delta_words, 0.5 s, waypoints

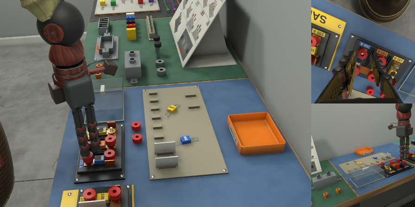R -178 499 575, 0 100 1, -51 -1 86, 31. Camera 583, -2 57 82, 100 4 0

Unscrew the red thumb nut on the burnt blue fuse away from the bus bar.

R left 5 down 17 near 4 tipnear 1 cw 7
